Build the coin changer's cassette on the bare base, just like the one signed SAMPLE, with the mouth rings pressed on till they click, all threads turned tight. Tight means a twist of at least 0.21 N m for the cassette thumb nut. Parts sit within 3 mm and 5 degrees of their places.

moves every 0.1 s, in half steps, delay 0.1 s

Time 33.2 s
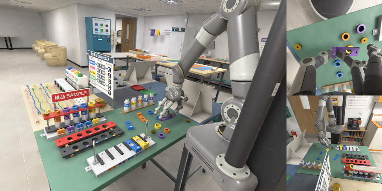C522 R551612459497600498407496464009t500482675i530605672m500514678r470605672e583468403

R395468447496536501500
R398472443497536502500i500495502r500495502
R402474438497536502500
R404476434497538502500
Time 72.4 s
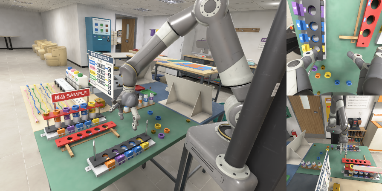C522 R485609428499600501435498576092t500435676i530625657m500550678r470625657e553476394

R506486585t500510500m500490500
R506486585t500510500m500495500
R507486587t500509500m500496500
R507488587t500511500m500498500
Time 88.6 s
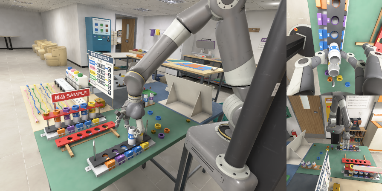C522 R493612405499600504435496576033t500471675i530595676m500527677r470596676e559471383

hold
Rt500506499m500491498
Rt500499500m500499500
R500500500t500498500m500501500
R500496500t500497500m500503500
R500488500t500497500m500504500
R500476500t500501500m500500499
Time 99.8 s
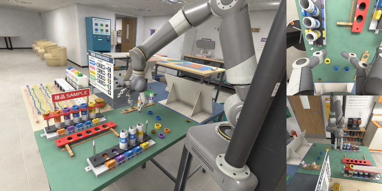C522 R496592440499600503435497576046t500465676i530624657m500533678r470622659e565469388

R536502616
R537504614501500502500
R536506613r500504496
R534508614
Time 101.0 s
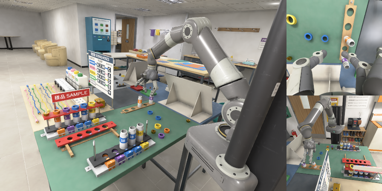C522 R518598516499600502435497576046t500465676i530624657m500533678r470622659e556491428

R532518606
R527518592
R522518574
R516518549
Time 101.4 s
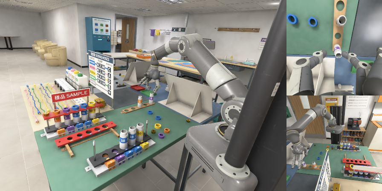C522 R525602538498600502435498576046t500465676i530624657m500533678r470622659e558507445

R510518529
R503514512
R499510503
hold
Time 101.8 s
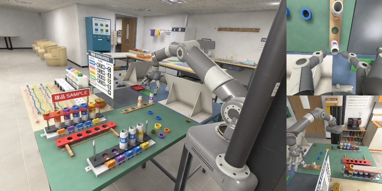C522 R527605544498600502435497576046t500465676i530624657m500533678r470622659e559515451

hold
hold
hold
hold
R499516503
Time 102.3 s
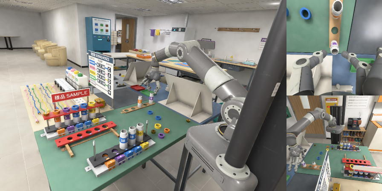C522 R527606544498600503435497576046t500465676i530624657m500533678r470622659e559515451

R499534503t500504500m500496500r500503498
R499550503t500511500m500489500
R499550503t500503499i500499501m500495499r500501499
R499538503t500502500i500501500m500498500r500501499
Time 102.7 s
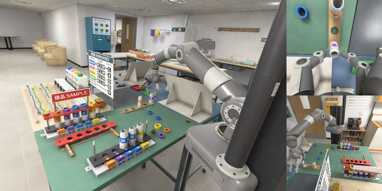C522 R527612545498600503435497576038t500468676i530624657m500530678r470624658e558518452

R499518503t500505500
Rt500504500
Rt500504500
R500500500i500498501m500494498r500499501
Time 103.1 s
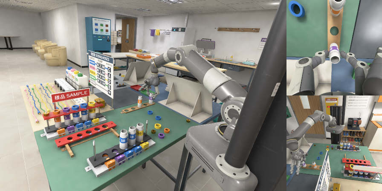C522 R526618545498600503435497576032t500473676i530625656m500528678r470624657e558521453

Rt500505498i500495504m500487496r500494505
R500498500t500510497i500493506m500481494r500493506
R500488500t500510496i500492506m500483495r500492506
R499476496t500512496i500492506r500492506e493486490
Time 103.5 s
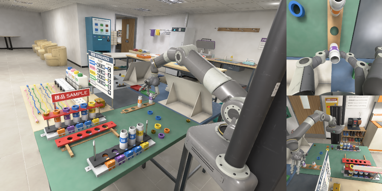C522 R526618545498600503435497576029t500473676i530621660m500525677r470620661e558521453

R500466474i500492506m500484495r500492506
R496460447i500492505r500492505
R486460421i500492505r500492505
R473466398i500492505r500492505
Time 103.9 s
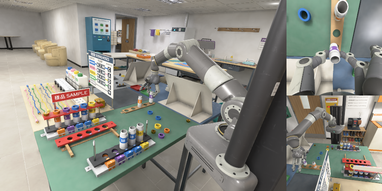C522 R526611539498600503435496576029t500473675i530611667m500525677r470610668e557511448

R461474387i500492505r500492505
R453478385i500492505r500492504
R448480388i500492504
R443482389r500496502
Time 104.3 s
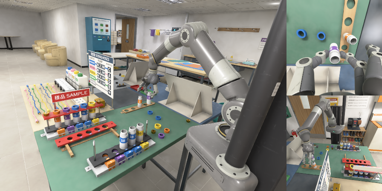C522 R518605515497600504435495576029t500473675i530601673m500525677r470601674e555493431

R439486389r500496502
R436488392
R435488394
R435488394
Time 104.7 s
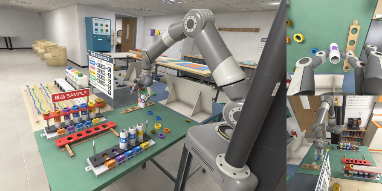C522 R505602490498600503435496576029t500474675i530596676m500525677r470595676e553484416

R434490393
R434492393
R437494393500500500500
R438494392
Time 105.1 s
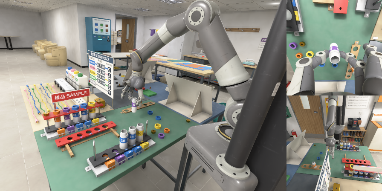C522 R489599464498600503435496576029t500474675i530596676m500525677r470595677e551479401

R441496388e486494449
R443496389
R449498387
R454500384
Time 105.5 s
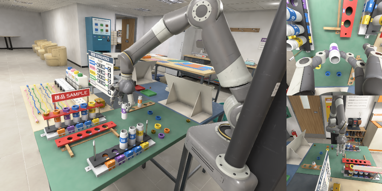C522 R478599442498600504436496576029t500474675i530596676m500525677r470595677e549478392

R464504380
R474508378
R489512378
R502514384
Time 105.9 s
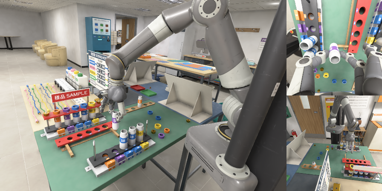C522 R470600415498600504436496576029t500474675i530596676m500525677r470595677e548476383

R515520399
R524524420
R522526450
R514526474
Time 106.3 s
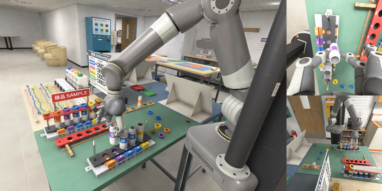C522 R472604393498600504436496576029t500474675i530596676m500525677r470595677e551475375

R508522490
R502514496
hold
hold
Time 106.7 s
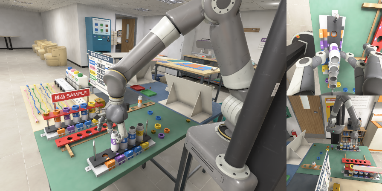C522 R474609389498600503436496576029t500474675i530596676m500525677r470595677e550475374

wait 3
R500502500
R500504500
R500506500
R500508500
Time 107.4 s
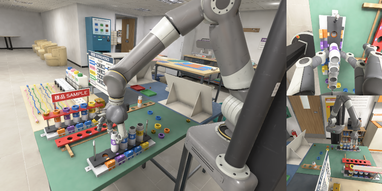C522 R474609389498600503435496576029t500474675i530596676m500525677r470595677e549475374

R502508499
R502508499
R500508500
R501508502
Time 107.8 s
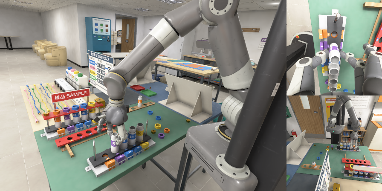C522 R474612389498600503435496576029t500474675i530596676m500525677r470595677e548476374

R501506502
hold
R500502500
hold
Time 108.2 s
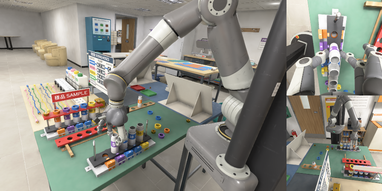C522 R474612389498600503435496576029t500473676i530595676m500526678r470595677e548476374

hold
Rt500506499i500499500m500491498
R500500500t500500499i500501500m500499500
Rt500498500i500501500m500501500
R500498500t500497500m500503500
R500488500t500497500i500499500m500504500
R501476502t500495500i500507496m500505500r500509496
R503458505t500495500i500517490r500517491
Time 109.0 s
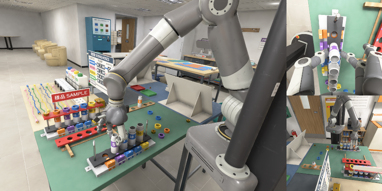C522 R474610389498600503435496576036t500470675i530596676m500529678r470595676e548476374

R503444512i500517490r500517490
R506440539i500516489r500514490
R515446569i500513490r500512491
R521458594i500510492r500512491e522490519
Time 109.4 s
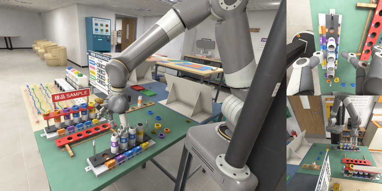C522 R476599395497600504435495576043t500466676i530616664m500532678r470614665e555472375

R524470609
R523482612i500503497r500504496
R526488615r500502498
R527492617
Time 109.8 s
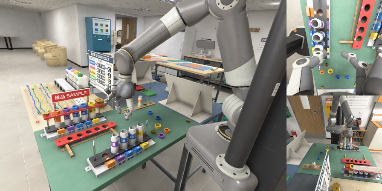C522 R481593419497600503435496576043t500466676i530623658m500532678r470623658e559471381

R526496615
R524502613i500501500
R526504615
R526506615
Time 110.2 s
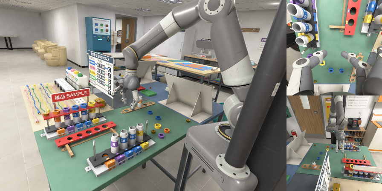C522 R486592445498600503435496576043t500466676i530626656m500532678r470625657e557473390

R526508615
R526510615
R524512613
R524514613e478538558
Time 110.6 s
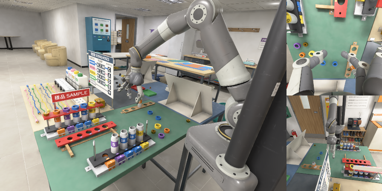C522 R491594471498600503435497576043t500466676i530625657m500532678r470625657e552478402

R526514615e480542561
R524516613e485544568
R526518615e490550572
R526520612e492554572
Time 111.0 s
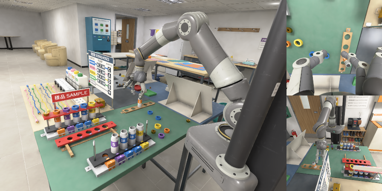C522 R497597496498600502435497576043t500466676i530625657m500532678r470625657e548488416

R524520606e496558570
R519518591501500502500e498554562
R516518571
R510518548
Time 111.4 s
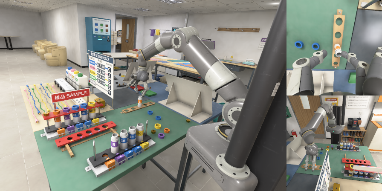C522 R501602518498600502435497576043t500466676i530625657m500532678r470625657e546501432

R506518527
R503514512
R499510503
hold
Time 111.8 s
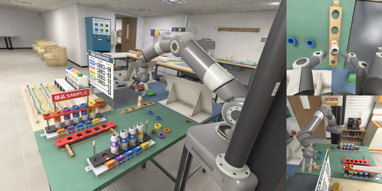C522 R503606524498600502435497576043t500466676i530625657m500532678r470625657e547507437

hold
hold
hold
hold
R501516502
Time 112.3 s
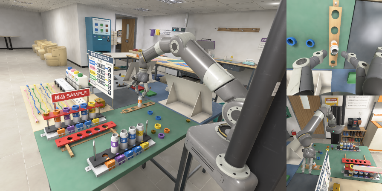C522 R502606524497600503435496576043t500466676i530625657m500532678r470625657e546507437

R499534503t500503500m500496500
R498550504t500511500m500489500
R498552501t500503499i500499501m500496499r500499501
R500536500t500501500i500499500m500498500r500500501
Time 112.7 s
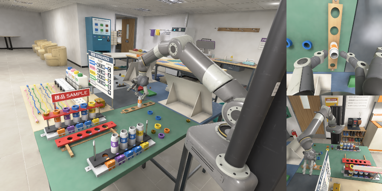C522 R502614524498600503435497576032t500471676i530625657m500526678r470625657e545510439

R501516502t500504500
R502506499t500503501i500501499m500501501
Rt500504500
R500500500t500501500m500498500
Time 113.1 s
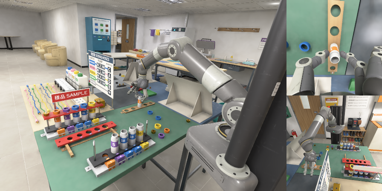C522 R502618524498600503435496576031t500473676i530621660m500527678r470624658e545512440

Rt500504498i500501499m500491497r500499501
Rt500508497i500496503m500484495r500495504
Rt500510496i500492506m500483494r500491507
R500494500t500510497i500492506r500492507
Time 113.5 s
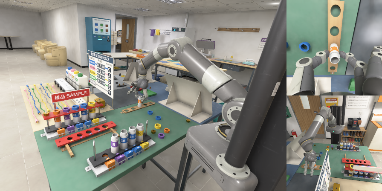C522 R502618524498600503435496576027t500474675i530618663m500524677r470620661e545512440

R500484500t500511497i500495503m500484495r500492506
R501474487i500499501r500492505
R500470464i500501499r500492505
R496470436i500502499r500492505
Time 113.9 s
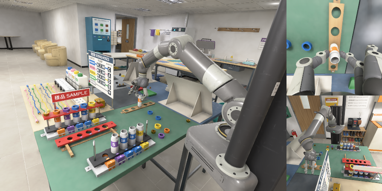C522 R502614522497600503435496576027t500475675i530607671m500525677r470609669e545510439

R485476409r500492505
R474482392r500492504
R464484384
R456486386
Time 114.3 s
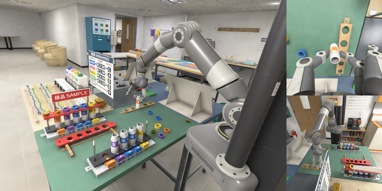C522 R498609501497600503435495576027t500475675i530606671m500525678r470600674e546496426

R451486389r500496502
R448488388499500498500
R447490391
R443490392e484484439
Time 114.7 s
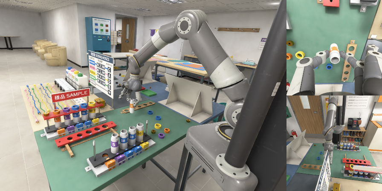C522 R487607476497600504435495576027t500475675i530607671m500525678r470596676e545487411

R443490392
R443490392
R446492392
R446494389
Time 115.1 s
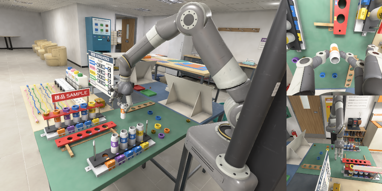C522 R475604452498600504436496576027t500475675i530607671m500525678r470595676e542484398

R446494389
R451494386
R457496384
R463496383
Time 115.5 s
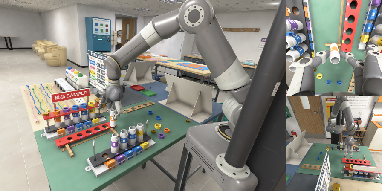C522 R464603426498600503436496576027t500475675i530607671m500525678r470595676e540482387

R472498382
R486502380
R500504380
R512506391500498500500
